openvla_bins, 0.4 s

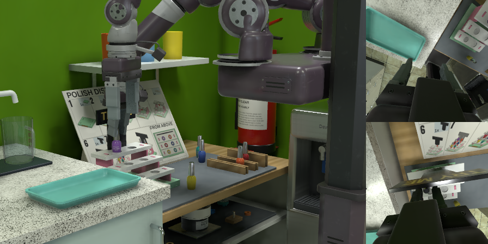R -184 24 1542, -17 93 32, 63 -14 76, 27. L -137 -25 1262, 0 98 19, 41 -18 90, 73. Base. Camera 493, 0 -98 -19

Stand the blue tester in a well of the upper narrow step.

129 90 123 128 128 128 72 128 128 128 128 128 128 198 128 128 128
